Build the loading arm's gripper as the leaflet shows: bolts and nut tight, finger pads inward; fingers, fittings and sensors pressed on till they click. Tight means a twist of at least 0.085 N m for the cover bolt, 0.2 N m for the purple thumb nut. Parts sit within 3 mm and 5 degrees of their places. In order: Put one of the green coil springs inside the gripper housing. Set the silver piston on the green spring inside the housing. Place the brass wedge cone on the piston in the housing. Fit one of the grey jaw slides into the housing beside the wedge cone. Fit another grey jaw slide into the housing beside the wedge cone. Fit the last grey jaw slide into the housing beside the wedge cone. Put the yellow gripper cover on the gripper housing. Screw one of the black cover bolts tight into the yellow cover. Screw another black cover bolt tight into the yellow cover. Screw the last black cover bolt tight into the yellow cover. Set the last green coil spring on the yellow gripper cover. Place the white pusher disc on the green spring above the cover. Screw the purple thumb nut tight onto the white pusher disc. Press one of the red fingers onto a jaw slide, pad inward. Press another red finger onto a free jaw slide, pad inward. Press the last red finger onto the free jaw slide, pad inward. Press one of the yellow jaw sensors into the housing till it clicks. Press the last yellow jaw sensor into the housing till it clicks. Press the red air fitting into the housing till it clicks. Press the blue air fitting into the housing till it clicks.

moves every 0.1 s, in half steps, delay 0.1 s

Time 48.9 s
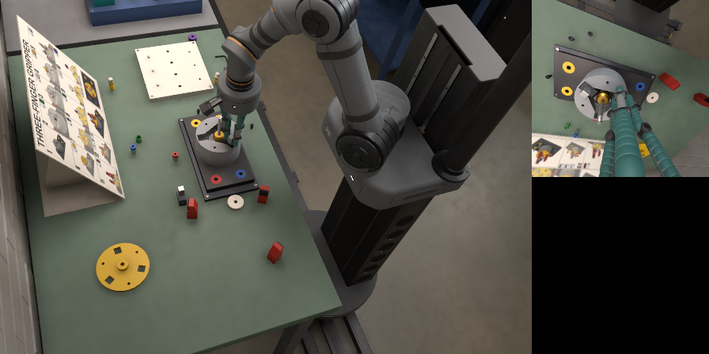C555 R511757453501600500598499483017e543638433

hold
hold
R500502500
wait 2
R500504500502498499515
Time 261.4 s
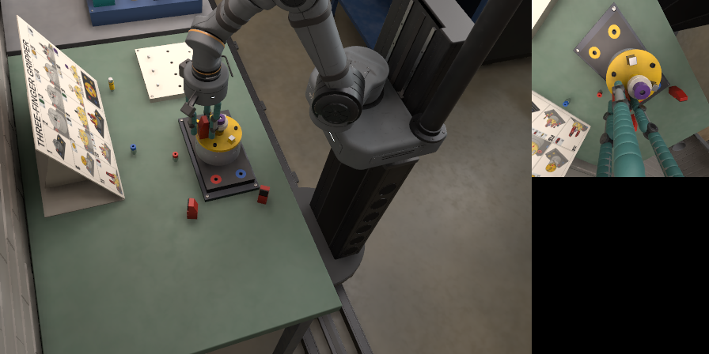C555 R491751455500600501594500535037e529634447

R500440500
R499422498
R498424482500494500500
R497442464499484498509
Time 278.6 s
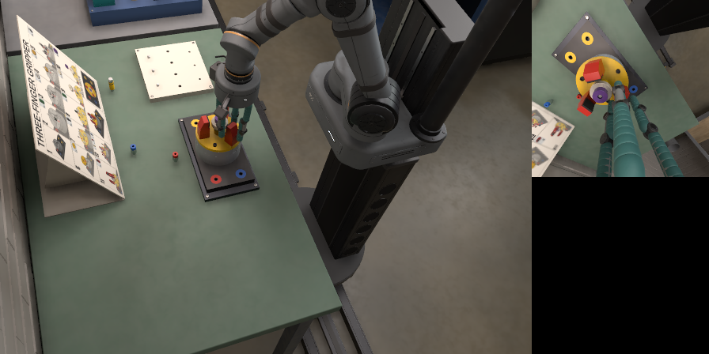C555 R509746452500600501593500537036e550633442

R483420510
R466434521499500498493
R438472540
R414506555
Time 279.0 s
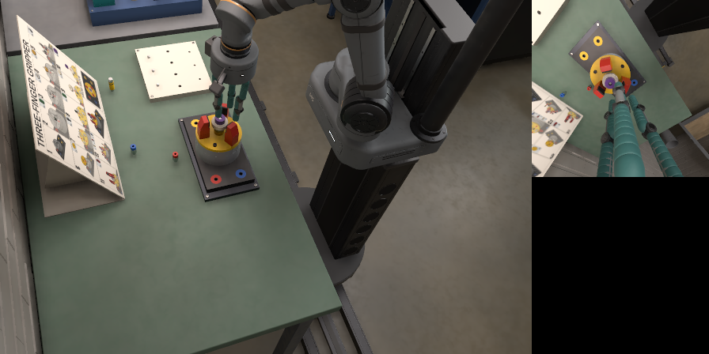C555 R504731455499600501593500537030e555629441

R400530563
R400538563
R400540566
R400538566
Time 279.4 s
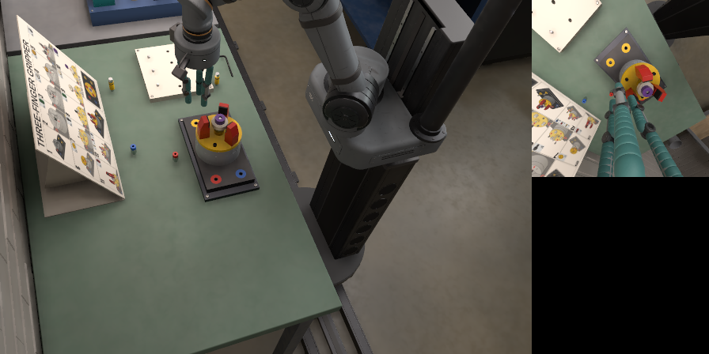C555 R481738470501600501593498537029e529638452

R400540566e408556549
R398540567
R401540565
R400540566
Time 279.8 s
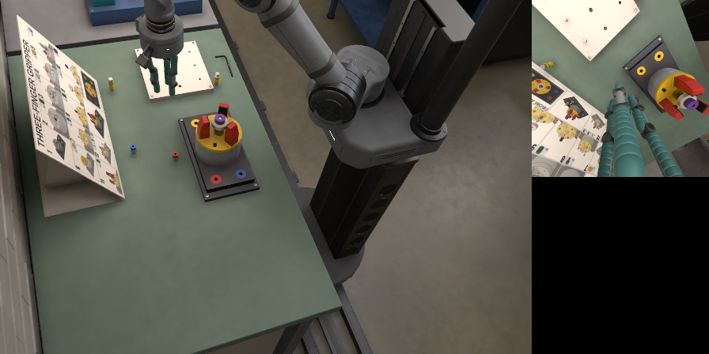C555 R462745483502600501593498537029e513647460

R397540565
R397540565
R399540564
R401540565
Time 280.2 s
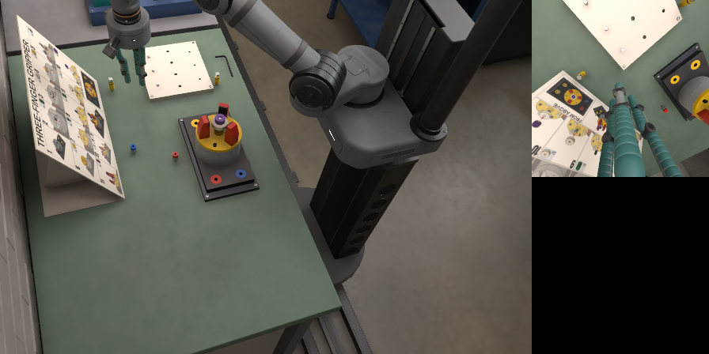C555 R441753497502600501593498536029e494661473

R412540559
R426540548
R454538528
R480536513
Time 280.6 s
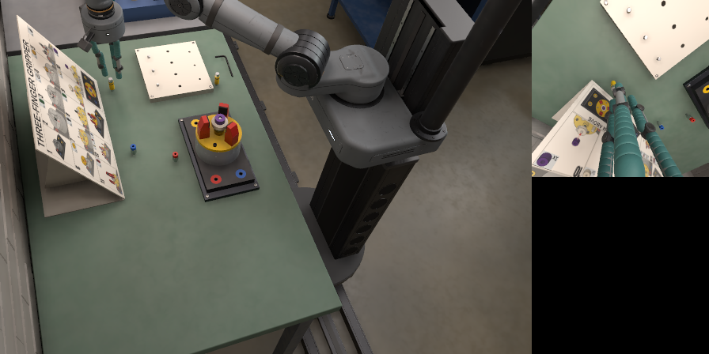C555 R424761508502600501593498536029e479677487

R492522502
R496508500499500503500
hold
hold
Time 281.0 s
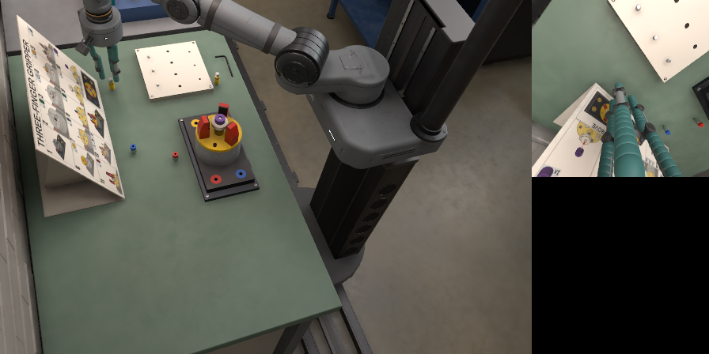C555 R422765509501600500593499537029e477682489

hold
hold
hold
R499520498
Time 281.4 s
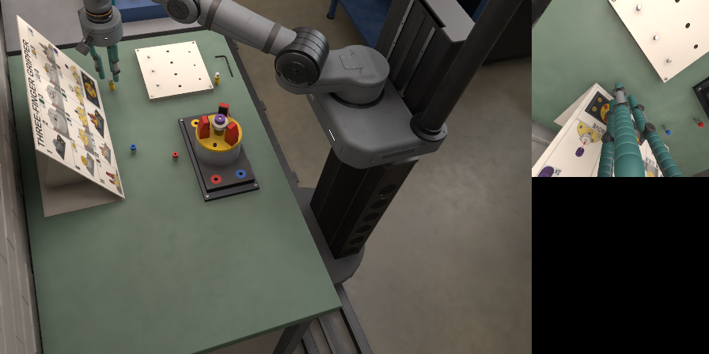C555 R422765509500600500593500536029e477682489

R496540498
R496548498500498500500
R498544501
R501526502
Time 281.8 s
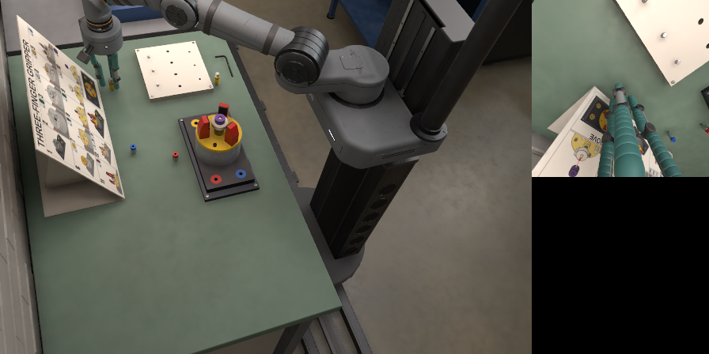C555 R422773509501600500593499537029e476686489

R501510502498500501478
hold
hold
hold
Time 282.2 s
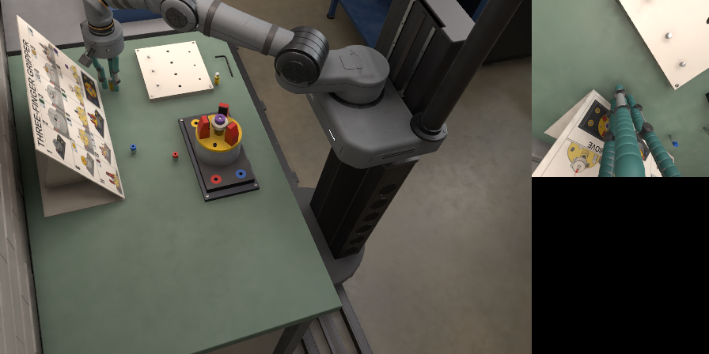C555 R422775509500600499593500537014e476689490

hold
hold
R500496500
R500484500
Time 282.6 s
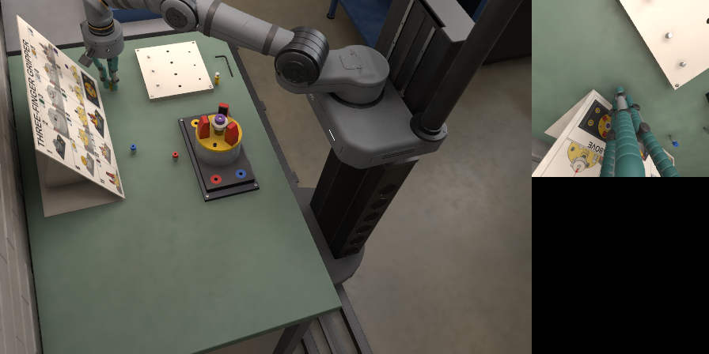C555 R422775509500600499593500537012e476688490

R503466498e507484493
R522446494e522454482
R543434486e536428471
R573450477502500499500e553424456
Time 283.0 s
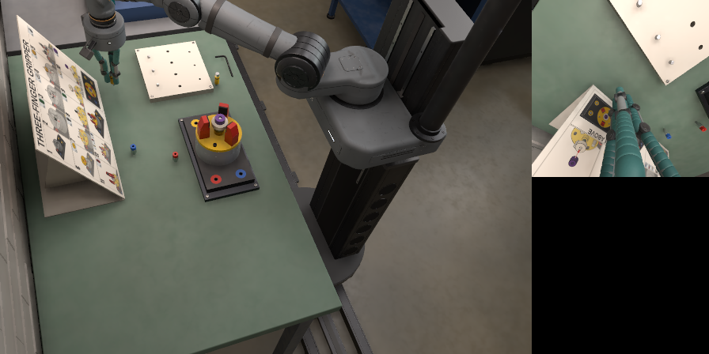C555 R426765508499600499593501537012e481679486

R597478471
R612494464
R621498464
R622500465
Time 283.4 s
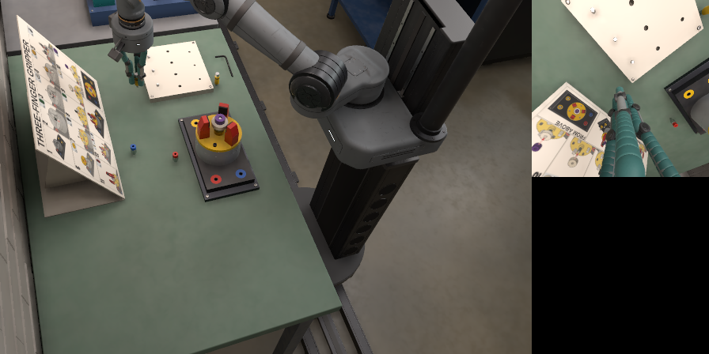C555 R445762501498600500593502537012e493668478

R622502463
R622502463
R621502464
R622502463
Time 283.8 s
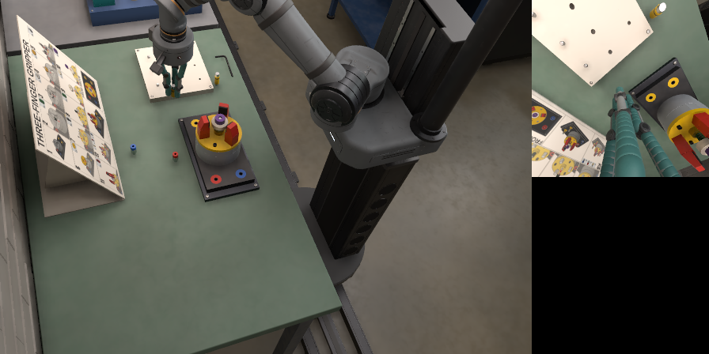C555 R471762494498600500593502538012e512656470

R620502462
R608502466
R589504474
R558514483
